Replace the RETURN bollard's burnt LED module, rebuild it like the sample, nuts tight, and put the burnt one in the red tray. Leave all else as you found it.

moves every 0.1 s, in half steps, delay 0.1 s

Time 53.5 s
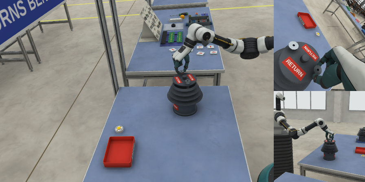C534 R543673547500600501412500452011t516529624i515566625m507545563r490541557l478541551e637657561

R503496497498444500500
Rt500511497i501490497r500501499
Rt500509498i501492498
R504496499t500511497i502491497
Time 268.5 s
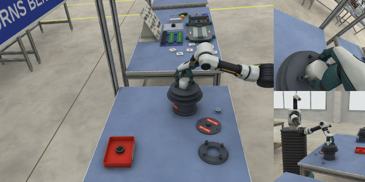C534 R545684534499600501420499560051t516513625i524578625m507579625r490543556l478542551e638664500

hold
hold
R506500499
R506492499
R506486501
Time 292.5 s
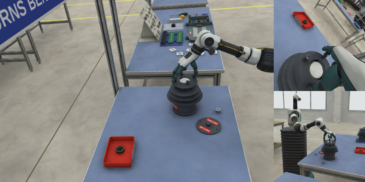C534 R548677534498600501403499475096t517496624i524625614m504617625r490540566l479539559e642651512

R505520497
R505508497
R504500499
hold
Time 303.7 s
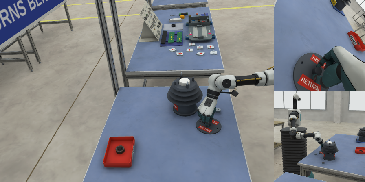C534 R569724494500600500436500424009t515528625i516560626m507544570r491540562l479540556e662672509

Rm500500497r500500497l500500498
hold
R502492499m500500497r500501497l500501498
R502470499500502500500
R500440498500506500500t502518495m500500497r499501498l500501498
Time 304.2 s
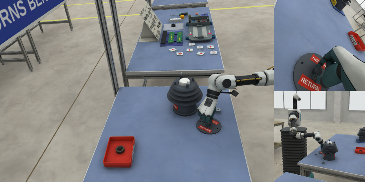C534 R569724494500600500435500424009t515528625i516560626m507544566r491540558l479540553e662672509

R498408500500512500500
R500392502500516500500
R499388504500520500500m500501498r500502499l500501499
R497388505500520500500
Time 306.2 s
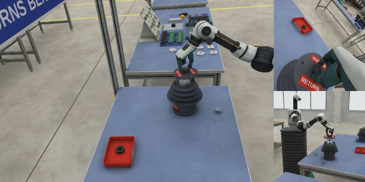C534 R545664533500600499403500475010t515528625i516560626m507545562r490542556l478542550e634646508

R502518500t503518495
hold
hold
hold
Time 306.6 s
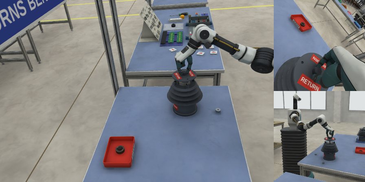C534 R544668534500600500403500476010t516528625i516560626m507545562r490542556l478542550e633647507

hold
R505496497
hold
R507494497
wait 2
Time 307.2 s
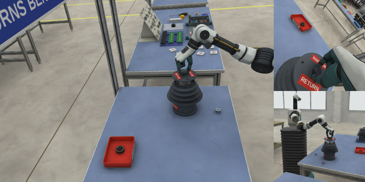C534 R544668534500600500403500476010t516528625i516560626m507545562r490542556l478542550e634648507

hold
R502502499500502500500
R502510499500504500500
R505512497
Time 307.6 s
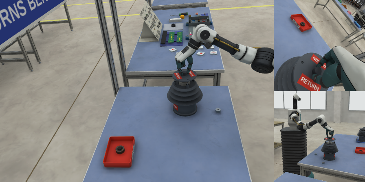C534 R544668534500600500403500477010t516528625i516560626m507545562r490542556l478542550e634648507

R505506497
R504500499
hold
R503496497
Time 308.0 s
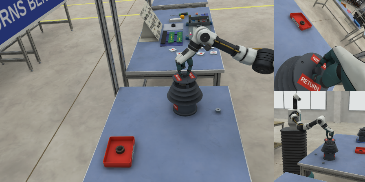C534 R544671534500600500402500478010t516528625i516560626m507545562r490542556l478542550e635649508

hold
hold
R505504497
R505512497
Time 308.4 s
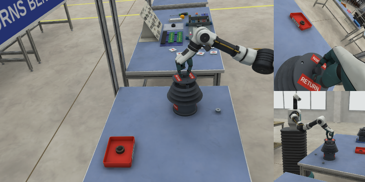C534 R544671534500600500402500478010t516528625i516560626m507545562r490542556l478542550e635649508

R504516499
R502510499
hold
hold
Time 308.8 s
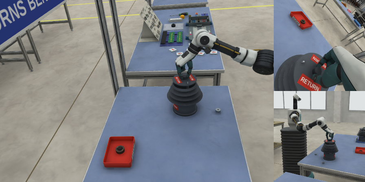C534 R544675534500600500402500478010t516528625i516560626m507545562r490542556l478542550e636650508

R505500497t502514496i501489496
Rt500505499i500496499
Rt500499500i500501500
Rt500496500i500503500
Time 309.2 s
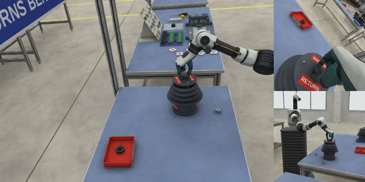C534 R545675534500600500402500478011t515528625i515561626m507545562r490542556l478542550e636650508

Rt500495500i500505500
Rt500490500i500513500m500499505r500500503l500498504
Rt500490500i500514500m500499504r500499504l500499503
Rt500491499i500513499m500500506r500498507l501498506
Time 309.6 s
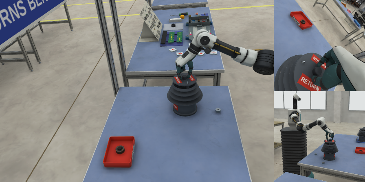C534 R544675534500600500402500478020t515521625i516569625m507544565r490542558l478541552e636650508

Ri499508499m499500506r500499504l500499502
Rt500501500m499499508r500499506l501499505
Rt500511500i500494500m500499504r500500503
Rt501517498i501486499m500500499r500500499l501500500
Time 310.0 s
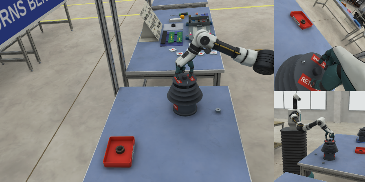C534 R545675534500600500402500478030t515516624i515579624m506543573r490540564l479539557e636650508

R502494499t501520497i502482498m500500497
R500474498t501514497m500500497
R500452498t500508499i500494499m500500497r500500497l501500498
R501442496t500505499i500498500m500500497l501501498
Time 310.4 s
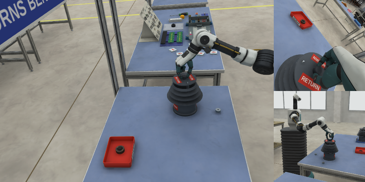C534 R544673534500600500402500478009t516530623i517564624m506543570r490541562l479539556e635650508

R505450495t499503500i499500501m500500497r500500497l500500498
R505470497t499486502i499511502m500500506r500500505l500499505
Rt499486502l500499505
Ri499508501
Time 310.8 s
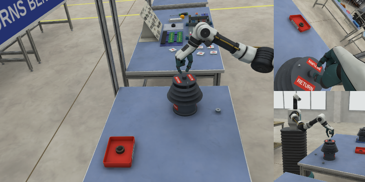C534 R544665534500600500402500478012t515528624i516568625m506543571r490540563l479539557e633647507

hold
hold
B500499500
B498496501
B496492502
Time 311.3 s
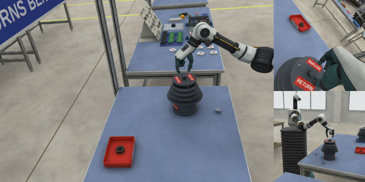C534 R544665534500600500402500478022t515521624i515573625m506543574r490541566l479539559e633647507

B493488504
B491484505
B489480507
B488476507
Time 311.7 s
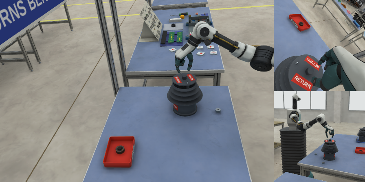C534 R545665538500600500403500477022t515521624i515573625m506543574r490541566l479539559e634646513

B486472508
B484469509
B483467511
B482464512
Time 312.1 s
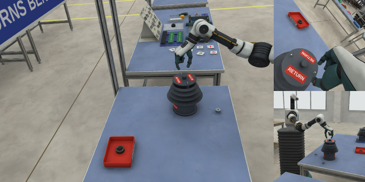C534 R545665546500600500403500475022t515521624i515573625m506543574r490541566l479539559e635646521

B481462512
B479460512
B479460512
B479459513
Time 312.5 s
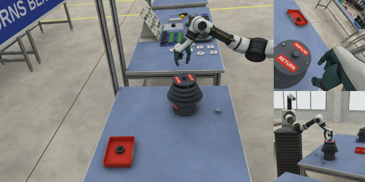C534 R545665557500600500404500471022t515521624i515573625m506543574r490541566l479539559e636646536

B479458513
B479458513
B479459513
B479461512
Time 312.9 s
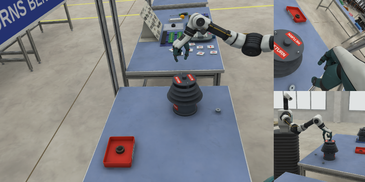C534 R546665569500600500405500468022t515521624i515573625m506543574r490541566l479539559e636647551

B480462511
B481464511
B483466511
B484469510
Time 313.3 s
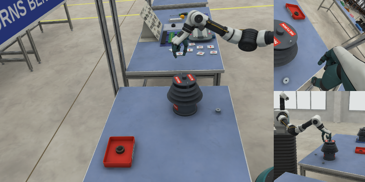C534 R546665581500600500406500465022t515521624i515573625m506543574r490541566l479539559e637647566

B486472509
B487476507
B489479506
B491483505
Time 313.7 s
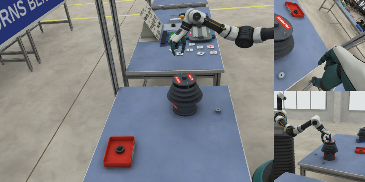C534 R545665590500600500407500462022t515521624i515573625m506543574r490541566l479539559e636647577

B494487504
B496492503
B498496502
hold
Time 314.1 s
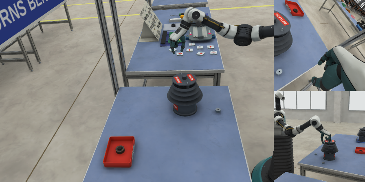C534 R544665594500600500408500461022t515521624i515573625m506543574r490541566l479539559e636647582

hold
hold
hold
R525510489500492500500
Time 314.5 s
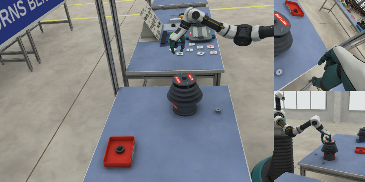C534 R544665594500600500408500461022t515521624i515573625m506543574r490541566l479539559e636647583

R549524474500482500500
R572540457500472500500
R578546446500466502500
R581554435500464500500
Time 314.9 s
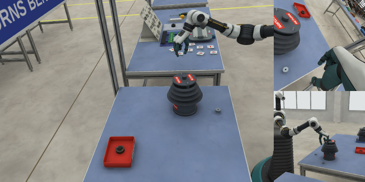C534 R551670590500600501412500452022t515521624i515573625m506543574r490541566l479539559e646649592

R581556426498462500500
R577560417498462500500
R573560414498460500500
R566562413498462500500
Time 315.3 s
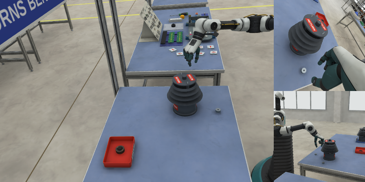C534 R566681577499600501427500432022t515521624i515573625m506543574r490541566l479539559e662640607

R562562412498462500500
R556562410498462500500
R550560407498462500500
R544560401500462500500
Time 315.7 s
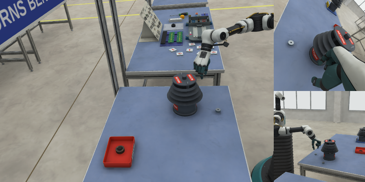C534 R579696558500600500450500414022t515521624i515573625m506543574r490541566l479539559e665649605

R540558398500462500500
R534558397500462498500
R527558400500462498500
R520554404500466500500
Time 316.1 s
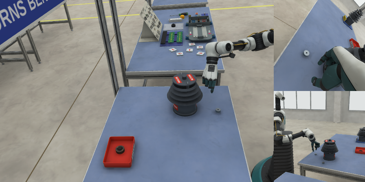C534 R586706541500600500470500405022t515521624i515573625m506543574r490541566l479539559e664669593

R514546415500470500500
R508532432500476500500
R504522449500482500500
R502510472500490500500
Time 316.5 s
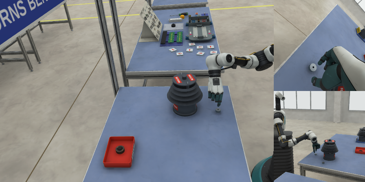C534 R589716524500600500491500400022t515521624i515573625m506543574r490541566l479539559e662686570

hold
hold
hold
hold
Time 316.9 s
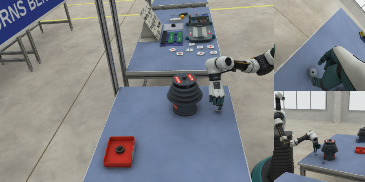C534 R589717521500600500495500400022t515521624i515573625m506543574r490541566l479539559e661688565

hold
hold
R500498500
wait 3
R502514499
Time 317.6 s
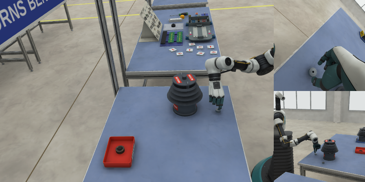C534 R588718521500600500495500400022t515521624i515573625m506543574r490541566l479539559e661688565

R502532499
R502538499
R502528499
R502514499
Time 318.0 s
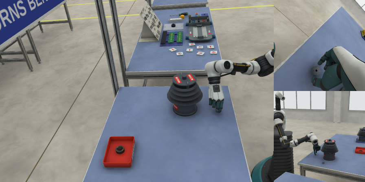C534 R588723521500600500495500400022t515521624i515573625m506543574r490541566l479539559e662689564

R502504499
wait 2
Rt500506500i500495500
hold
Ri500495500
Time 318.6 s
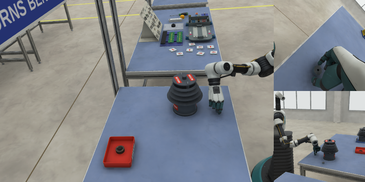C534 R588725521500600500495500400019t515523624i515571626m506543574r490541566l479539559e662689563

Rt500504500i500494500
Rt500503500
Rt500503500i500494500
Ri500496499
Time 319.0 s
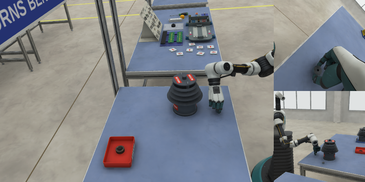C534 R588725521500600500495500400013t515527624i515566626m506543574r490541566l479539559e662689563

Rt501508498i501491497m500500498r500500498l500500498
Rt501514496i502487495m500500497r500500497
Rt501515496i502487496m500500497l501500497
Rt501515496i502486496m500500497r500500497
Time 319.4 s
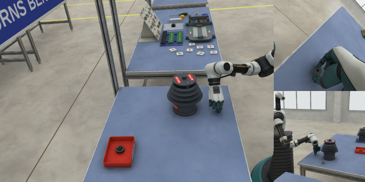C534 R588725521500600500495500400011t515528624i515564625m506544573r490541564l479539558e662689563

Rm500500497r500500497l501501497
Rm500500497
Rm500500497r500500497l500500498
Rm500500497l500500498
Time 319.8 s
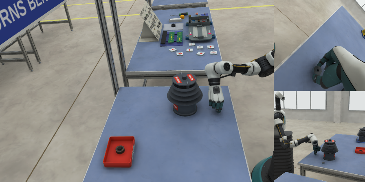C534 R588725521500600500495500400011t515528624i515564625m506544569r491541561l480540555e662689563

R500492498m500500497r499500497l500500498
R499470496
R496442493m500500497r499501498l500501498
R484416482500502500500
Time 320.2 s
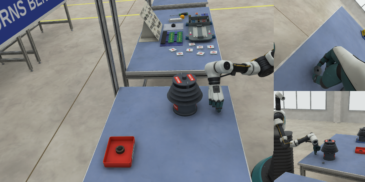C534 R588722521500600500495500400011t515528624i515564625m507544565r490540558l479540552e662689563

R470402468
R456396459500502500500m500501499r500502499l500501499
R448398459500502500500
R442400466500504500500
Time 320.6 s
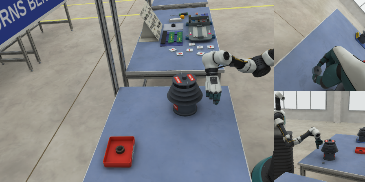C534 R580701514500600500493500400011t515528624i515564625m507545563r490542556l478541551e649684555

R440398476
R438398485
R435398495501502502500
R431402506501504502500
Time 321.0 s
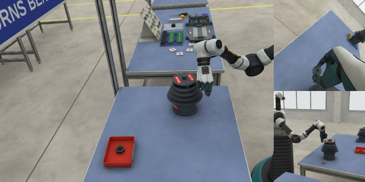C534 R569685511501600499492500400011t515528624i515564625m507545563r490543556l478542551e638675547

R430406517
R431414531500504500500
R435424542
R444456548
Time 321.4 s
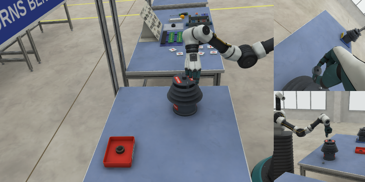C534 R555668515501600500489500401011t515528624i515564625m507545563r490543556l478542551e625658541

R459488544500502502500
R479514528
R493520511
R502516499
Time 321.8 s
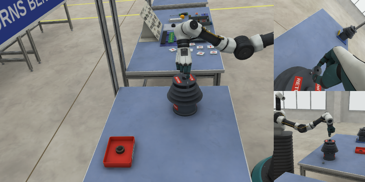C534 R547666523500600499488499401011t515528624i515564625m507545563r490543556l478542551e620645542

hold
hold
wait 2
R504496499
R504502499
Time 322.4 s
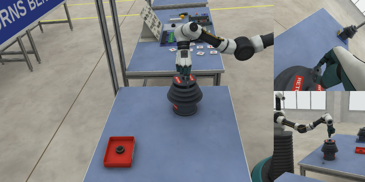C534 R547668522500600500488500401011t515528624i515564625m507545563r490543556l478542551e620646542

R505512497
R505518497
R505516497
R504510499
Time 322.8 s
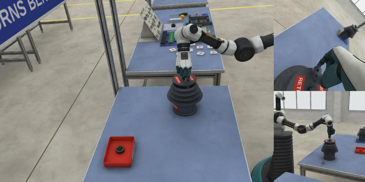C534 R547671522500600500488500401011t515528624i515564625m507545563r490543556l478542551e621648542

hold
hold
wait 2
Rt500515496
hold
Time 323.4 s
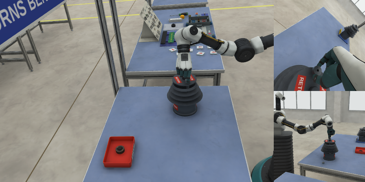C534 R547672522500600500488500401011t515528624i515564625m507545563r490543556l478542551e621649542

hold
R505494497
hold
hold
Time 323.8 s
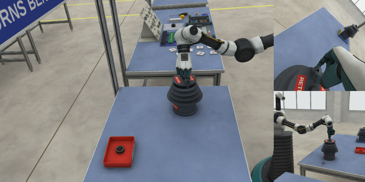C534 R547672522500600500488500401011t514528624i515564625m507545563r490543556l478542551e621649542

R504496499
R504498499
R504502499
R504504499
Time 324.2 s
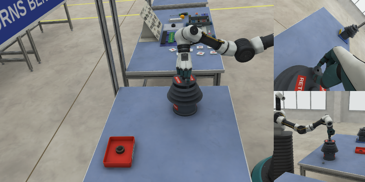C534 R547672522500600500488500401011t514528624i515564625m507545563r490543556l478542551e622649542

R504502499
hold
hold
R502500499500532500500
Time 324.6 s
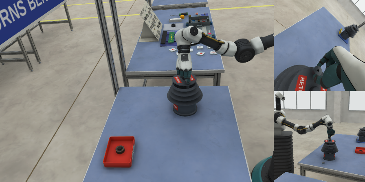C534 R547673522500600500488500401011t514528624i515564625m507545563r490543556l478542551e622650542

R502500499502566500500
R504500499502590500500
R504500499500600500500
R502500499498608500500
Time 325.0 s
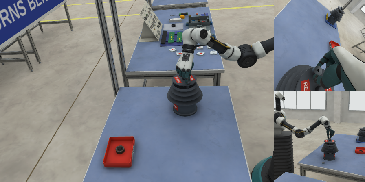C534 R547673522500600501448500415011t513528624i515564625m507545563r490543556l478542551e626659545

R502500499500612500500
R504498499500612500500t504515496
R504498499500612500500
R504500499502612500500
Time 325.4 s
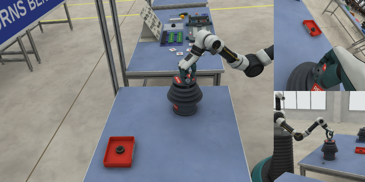C534 R547673522500600499404500472011t513529624i515565625m507545563r490543556l478542551e633671538

R504500499502610499500
R504498499502610499500
R504498499502610499500
R504500499502612499500
